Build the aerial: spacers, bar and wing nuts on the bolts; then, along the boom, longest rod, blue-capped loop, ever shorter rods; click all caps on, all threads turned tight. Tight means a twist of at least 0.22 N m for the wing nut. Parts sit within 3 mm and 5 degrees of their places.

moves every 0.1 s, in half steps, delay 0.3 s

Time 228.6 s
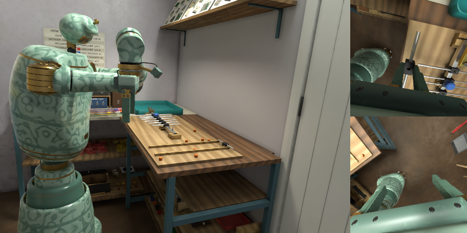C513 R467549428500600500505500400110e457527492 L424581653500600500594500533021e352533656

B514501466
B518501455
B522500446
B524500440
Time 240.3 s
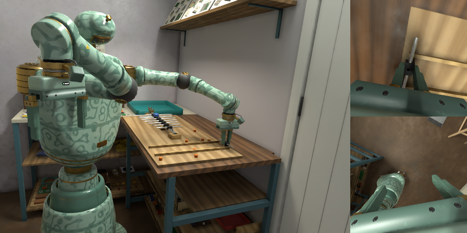C513 R435549382500600500453500412110e459527442 L572603544500600501406501467021e513529581

L428470532500546500500e465478576
L423478533499544502500e462488573
L423482535501544503500e459500568
L422482537501546503500e457498563
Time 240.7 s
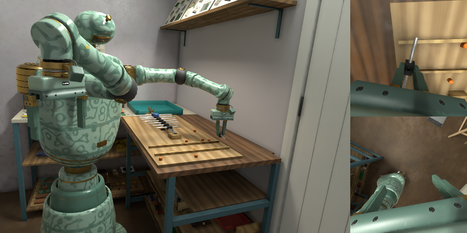C513 R435549382500600500453500412110e459527442 L562593548501600500400501493021e509524592

L420482536499546502500e450502564
L420482536499546502500
L422484537501546503500
L423484535501546503500
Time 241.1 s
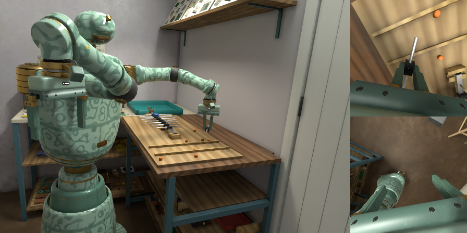C513 R435549382500600500453500412110e459527442 L548590555501600500402501522021e500522608

L421486534501544503500
L420490536502544501500
L420494536502546501500
L420500536501546503500
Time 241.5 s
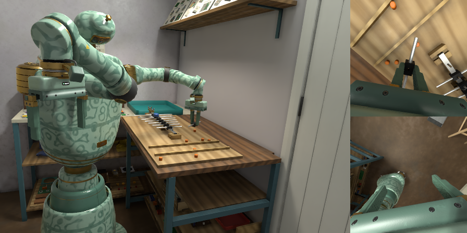C513 R435549382500600500453500412110e459527442 L529586563501600500418501557021e488524620

L422506537501544503500e426522536
L430512533501540503500e431524529
Re501500498 L438516528501536503500e438522523
L454514521499526502500
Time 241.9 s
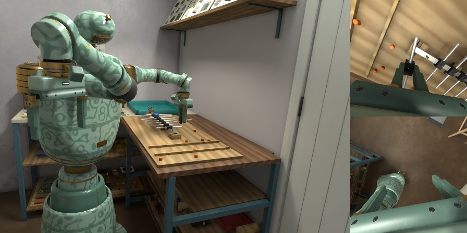C513 R435549382500600500453500412110e459527442 L514585570501600500438500578021e474527630

L466510515500516500500
L480506507
hold
L499500502499500502500
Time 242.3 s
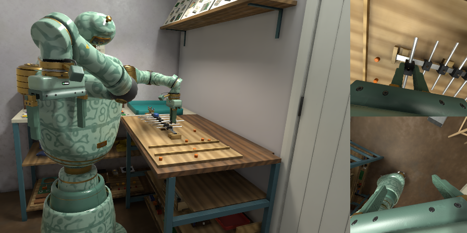C513 R435549382500600500453500412110e459527442 L500588576500600500461500592021e460532635

hold
hold
L500500500
L502504501
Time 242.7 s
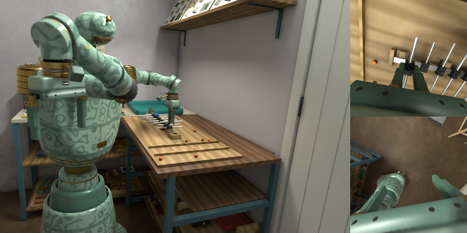C513 R435549382500600500453500412110e459527442 L499589576500600500463500593021e457532636

L504506501
L504508501
L504508501
L506508502500502500500
